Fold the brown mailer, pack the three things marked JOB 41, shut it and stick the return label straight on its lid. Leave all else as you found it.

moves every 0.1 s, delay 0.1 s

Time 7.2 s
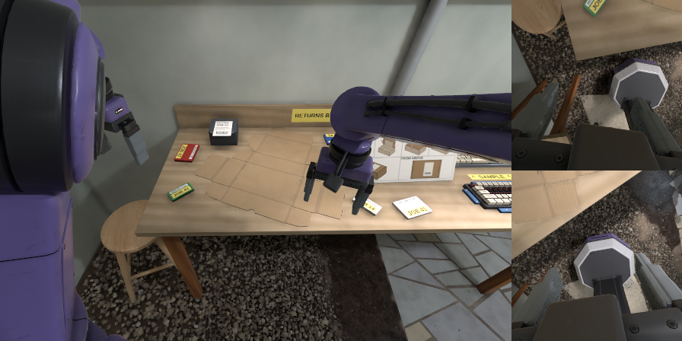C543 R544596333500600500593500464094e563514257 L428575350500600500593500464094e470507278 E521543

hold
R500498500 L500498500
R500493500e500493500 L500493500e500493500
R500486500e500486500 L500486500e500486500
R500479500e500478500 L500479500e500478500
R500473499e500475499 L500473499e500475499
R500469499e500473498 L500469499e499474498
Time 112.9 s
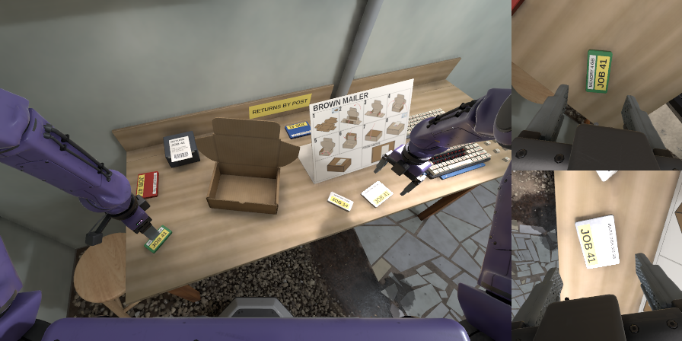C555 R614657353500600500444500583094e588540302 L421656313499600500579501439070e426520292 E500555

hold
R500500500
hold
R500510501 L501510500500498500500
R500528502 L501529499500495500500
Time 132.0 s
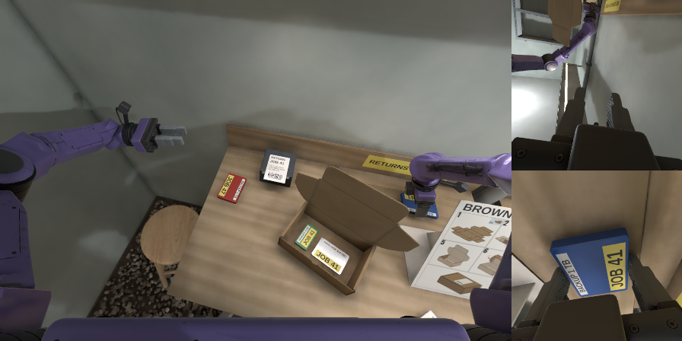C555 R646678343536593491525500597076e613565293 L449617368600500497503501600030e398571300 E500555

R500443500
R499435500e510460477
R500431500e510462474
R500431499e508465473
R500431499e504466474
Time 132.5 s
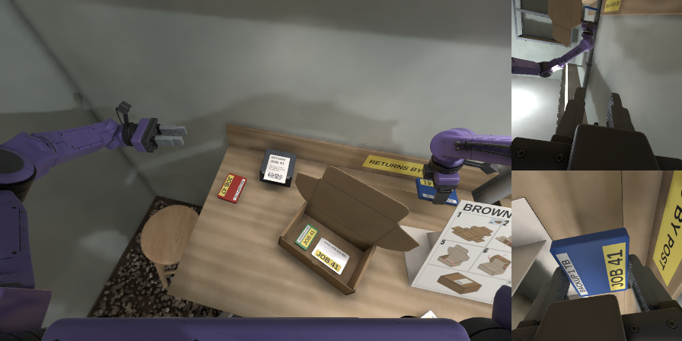C555 R646652343536593491525499597076e617549284 L449617368600500497503501600030e398571300 E500555

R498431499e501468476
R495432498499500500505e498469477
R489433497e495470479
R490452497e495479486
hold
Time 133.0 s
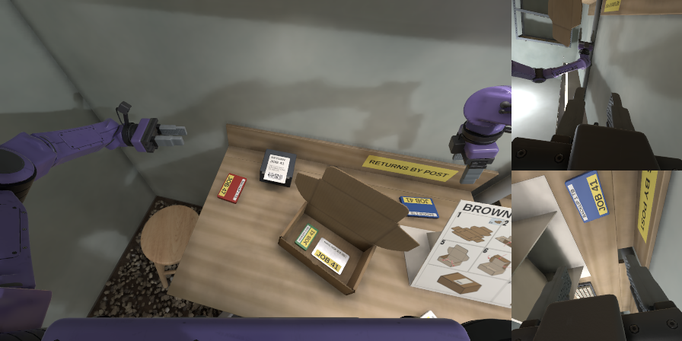C555 R643621343536593491525499597071e618535273 L449617368600500497503501600030e398571300 E500555

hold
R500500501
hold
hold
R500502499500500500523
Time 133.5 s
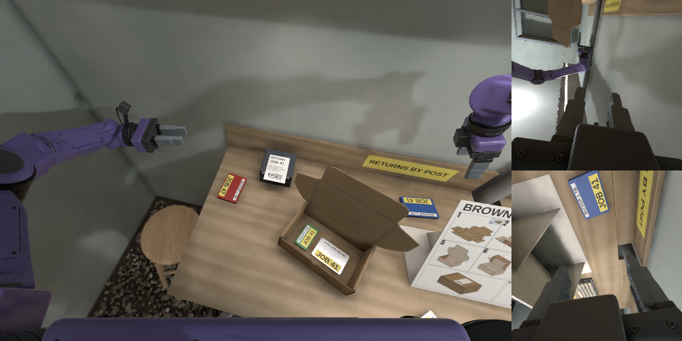C555 R642618342536593491525500597071e617532271 L449617368600500497503501600030e398571300 E500555

R502518499501498503500
R504537499501495507500
R506550499502493509500
R507553498502493510500e517531499
R506553498502493510500e516533499
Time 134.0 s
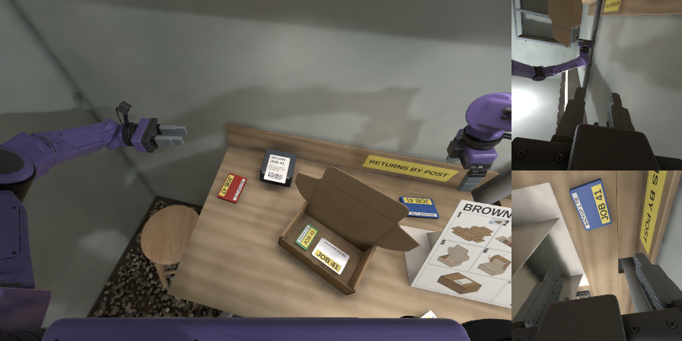C555 R644633342528596494518501598094e621540272 L449617368600500497503501600030e398571300 E500555

R505552497502493510500e514534501
R505552498502493509500e510532503
R505549498502494508500e507530504
R504534499502496506500
R502516499
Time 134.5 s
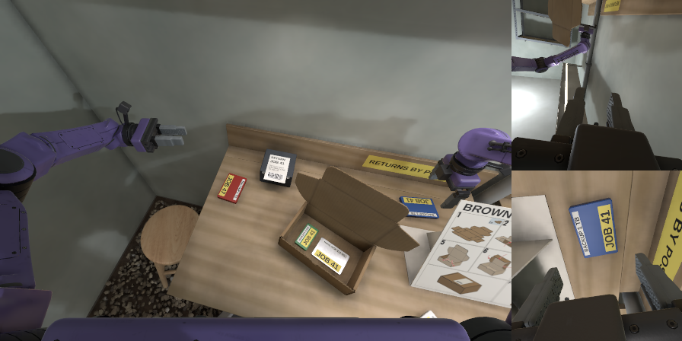C555 R646654341516599498509501600094e626552273 L449617368600500497503501600030e398571300 E500555

hold
hold
hold
hold
hold
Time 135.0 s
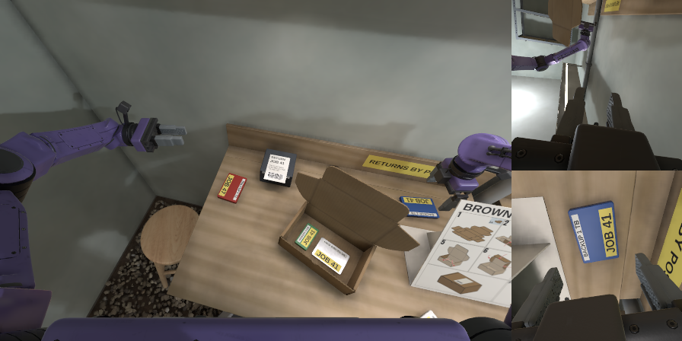C555 R647656341514599499508500600094e626554273 L449617368600500497503501600030e398571300 E500555

Re498497503
Re494492509
Re489486514
Re486484517
Re487486514
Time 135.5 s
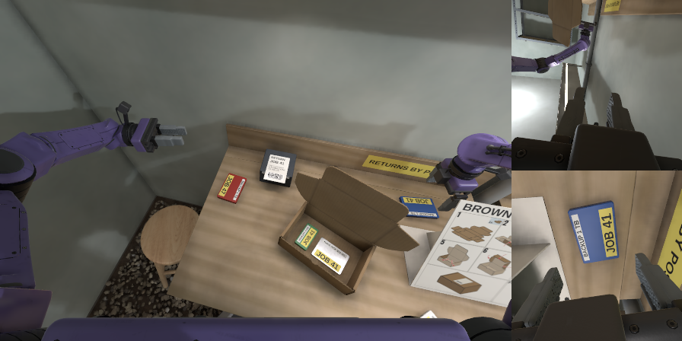C555 R647656341514599499509500600094e624552275 L449617368600500497503501600030e398571300 E500555

hold
R500500500
hold
hold
hold
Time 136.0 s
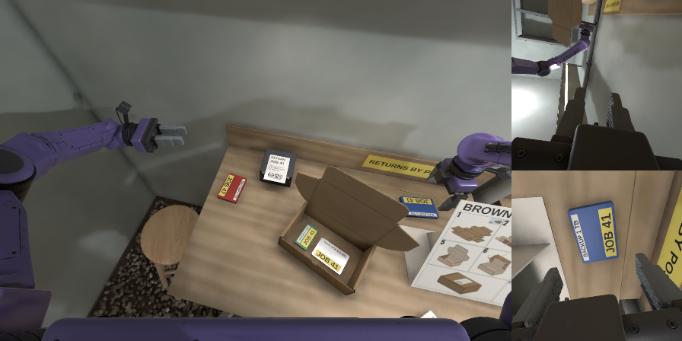C555 R647656341514599499509500600094e621549279 L449617368600500497503501600030e398571300 E500555

R500519500
R501538501
R501553500499500500500
R502553501
R500547500
R500536500
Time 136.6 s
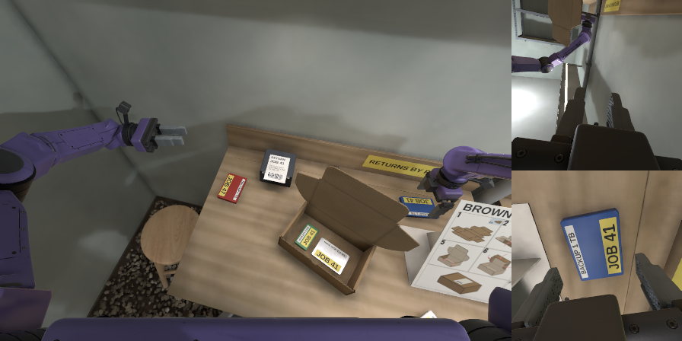C555 R647674341514599498509501600094e619562286 L449617368600500497503501600030e398571300 E500555

R499521500
R500509500
hold
hold
hold
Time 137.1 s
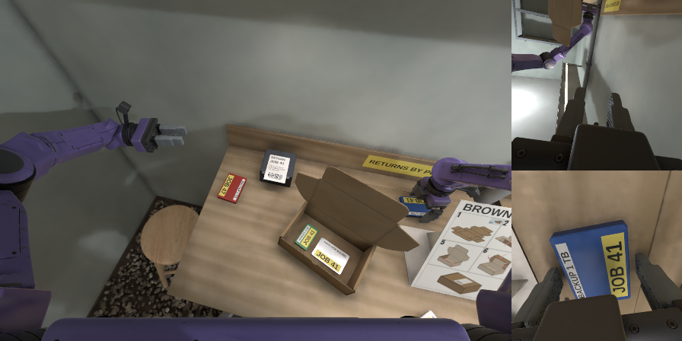C555 R647681341514599498509500600094e618566288 L449617368600500497503501600030e398571300 E500555

R500500499500500500475
hold
hold
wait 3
R500496500500500500490
R500490501
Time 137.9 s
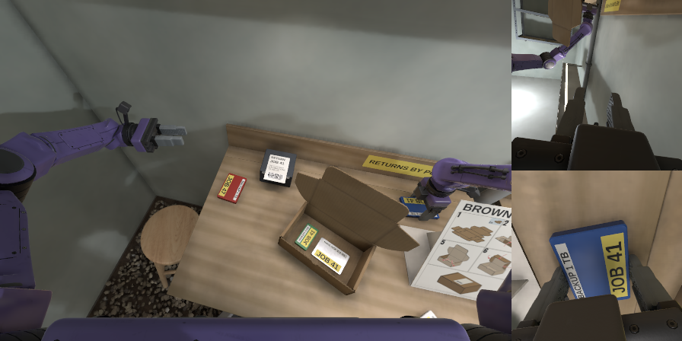C555 R647681341514599498509500600076e618566288 L449617368600500497503501600030e398571300 E500555

R500480501
R500469500
R499457499
R500447499e508467481
R500440500e508466477
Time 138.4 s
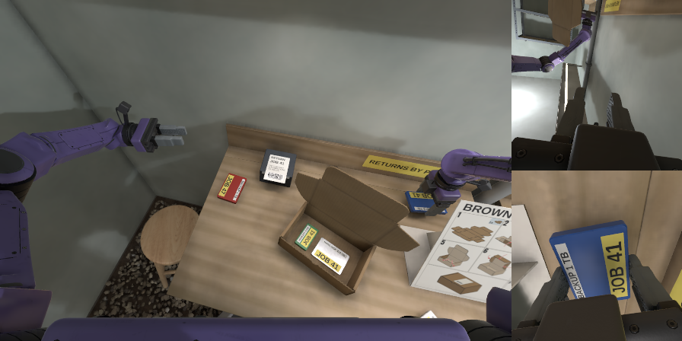C555 R647669341514599499509500600075e619558285 L449617368600500497503501600030e398571300 E500555

R500437500
R500436500
R500436500
R500436500
R500435500
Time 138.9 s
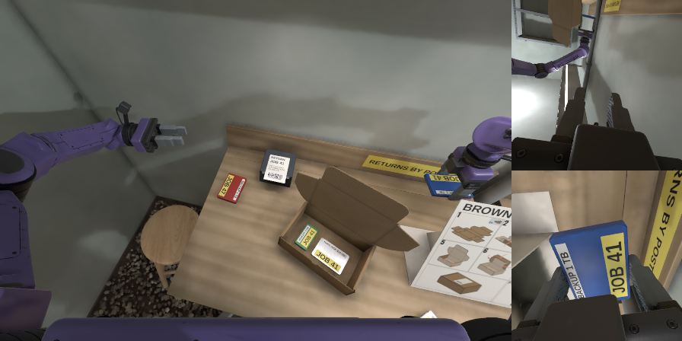C555 R647641342514599499509500600075e621543274 L449617368600500497503501600030e398571300 E500555

R500436500
R500438500e495479483
R500442500
R500447500
R500458500
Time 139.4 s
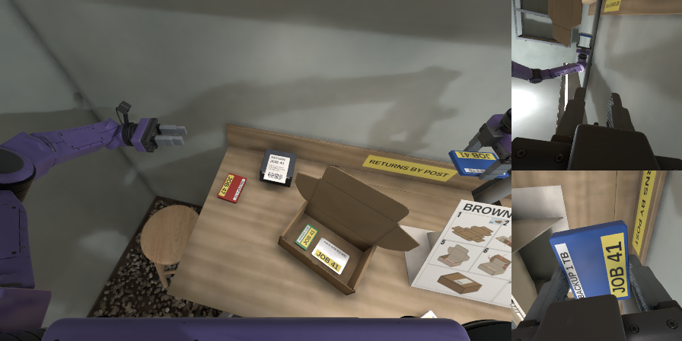C555 R647614342514599499508500600075e619532266 L449617368600500497503501600030e398571300 E500555

R500476500
hold
R500499500
hold
hold
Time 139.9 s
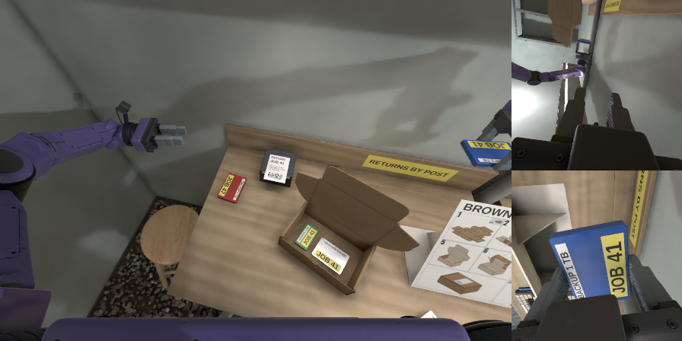C555 R647606341514599498509500600075e618528264 L449617368600500497503501600030e398571300 E500555

hold
hold
R499498500
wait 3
B500500499
B498500493
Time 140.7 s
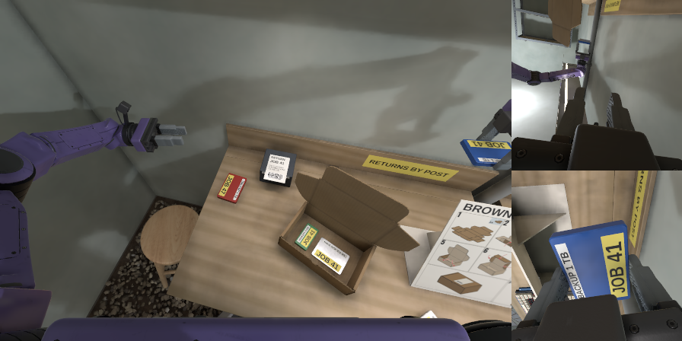C555 R647605342514599498509500600075e618528264 L449617368600500497503501600030e398571300 E500555

B494500482
R500499498 L501499499 B490500467
L502498498 B486501454
R502499496 L503498498 B482501443
R502500497 B479501434
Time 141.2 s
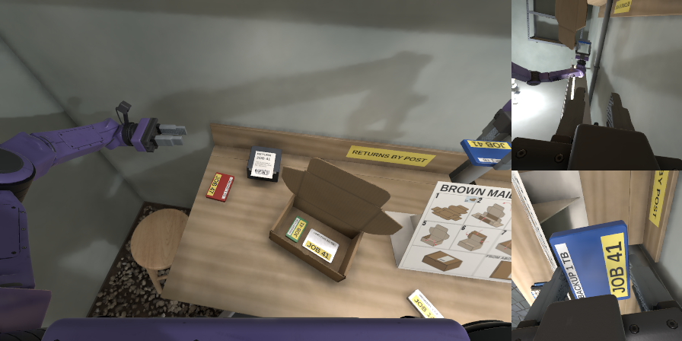C555 R647605341514599498509501600075e617528267 L449617368600500497503501600030e396571298 E500555

B477501428
L500500499 B476502422
R500498499 B475502420
B475502421
B476502425
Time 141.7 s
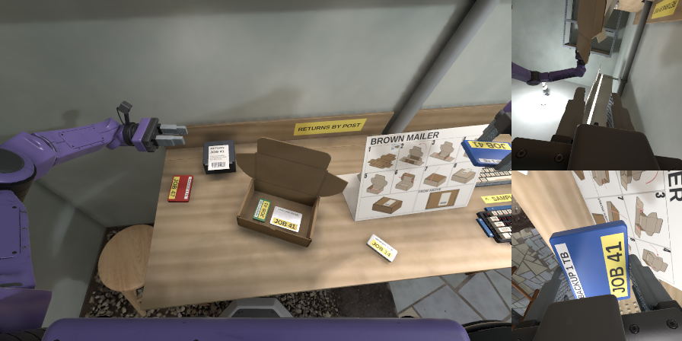C555 R647606341514599498509500600075e616528268 L450617368600500497503501600030e396571298 E500555

B478502430
R498499500 B481501437
L498500501 B484501448
R498499501 B487501458
R498499502 L498500501 B490501470
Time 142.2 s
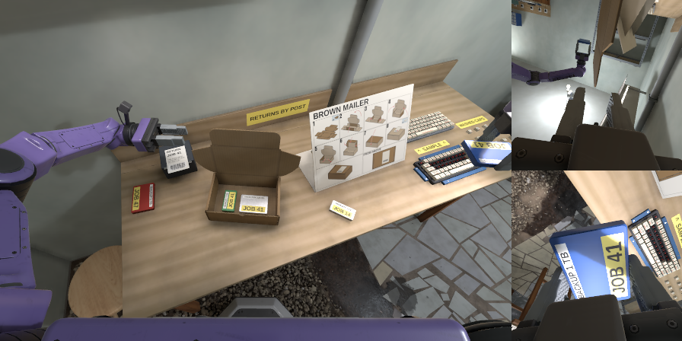C555 R647606341514599499509500600075e617528267 L450616369600500497503501600030e396571299 E500555

L498501500 B495500485
R497499502 L497501500
R497499503
hold
hold
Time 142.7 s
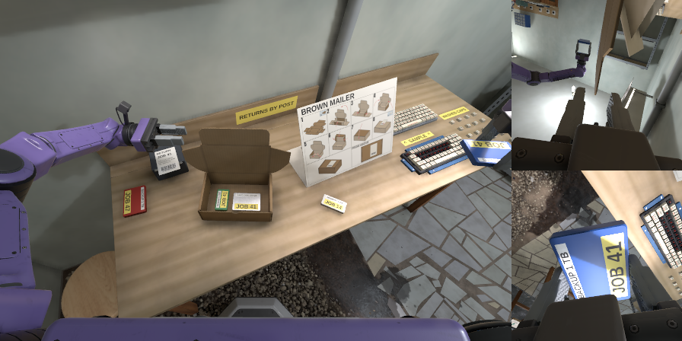C555 R647605341514599498509500600075e618528264 L449617368600500497503501600030e398571300 E500555

hold
hold
hold
L499500500
hold
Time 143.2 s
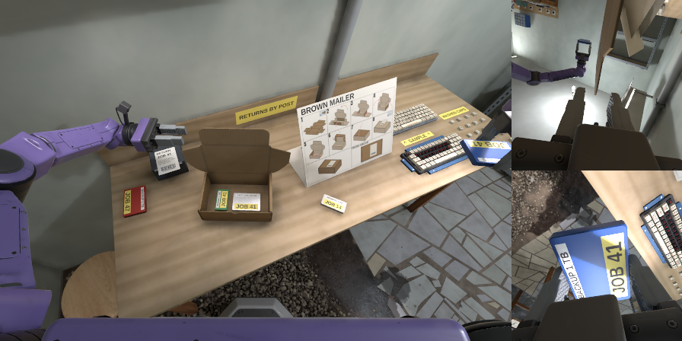C555 R647605342514599499509500600075e617528265 L449617368600500497503501600030e398571300 E500555

hold
hold
R474507499
R448515498
R428521497500499500500
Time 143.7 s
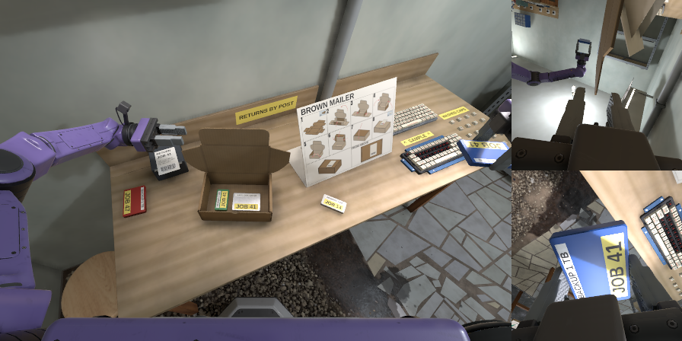C555 R642607342514599499509500600075e617527265 L449616368600500497503501600030e397571300 E500555

R425521497e483485506
R425522496e482487511
R426523496500499501500e480489515
R427523497e475489520
R426523497e472491523
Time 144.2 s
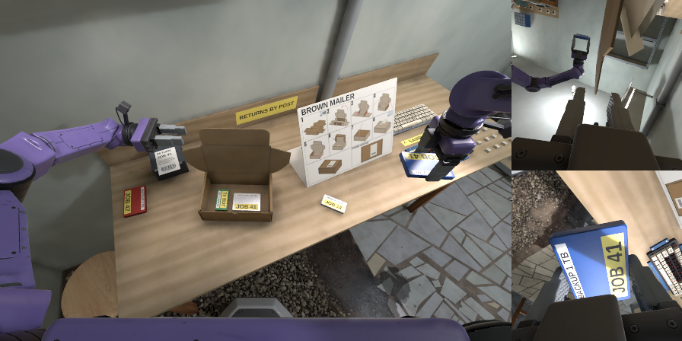C555 R609617340514599499508500600075e609520268 L449616368600500497503501600030e398571300 E500555

R425522497500499501500e468493526
R425522497e465495528
R426522497e462497530
R426522497500499500500e459500530
R425522496
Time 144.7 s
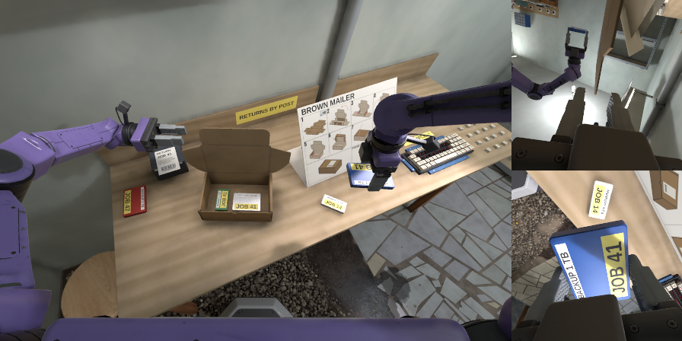C555 R577627339514599499507500600075e594517280 L449616368600500497503501600030e398571300 E500555

R425523497
R425522498500499501500
R425523500
R425523503
R426523505501499501500
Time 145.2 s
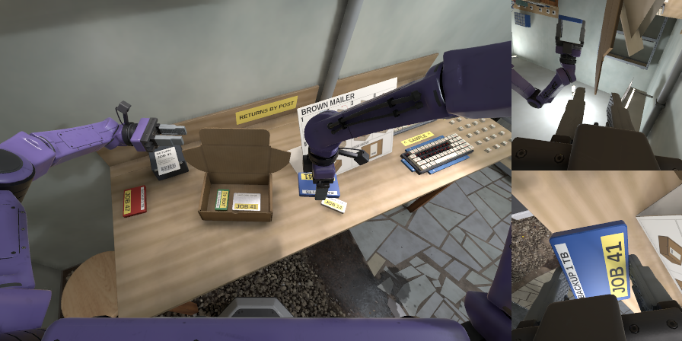C555 R544638338515599498505501600075e572520293 L449616368600500497503501600030e398570300 E500555

R426523509
R426523512
R427523514500499501500e455539517
R428524515e461546516
R435531514501499501500e471556518
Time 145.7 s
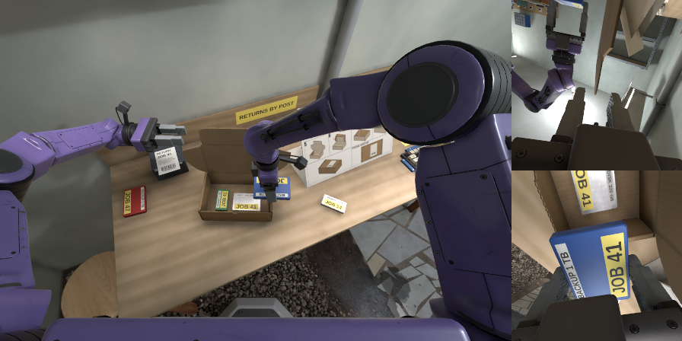C555 R511649342515599499504501600075e548533302 L449617368600500497503501600030e398571300 E500555

R447539512e481562517
R467550508e492565516
R485555504e498559511
R497550502e499547506
R500537501e501535503
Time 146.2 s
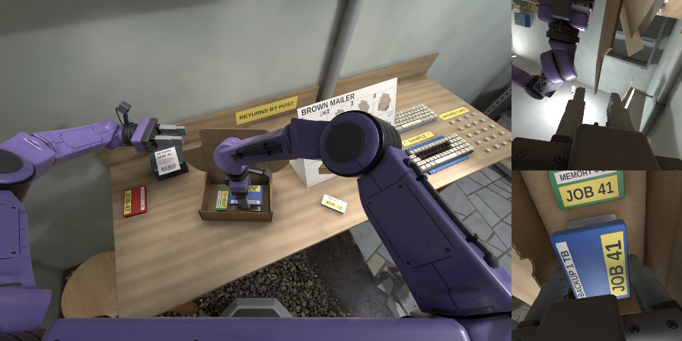C555 R493669346514599499503501600075e540560309 L449617368600500497503501600030e398571300 E500555

R500522501e502523501
R500513500e503515501
R501506501
R501505501500500500512
hold
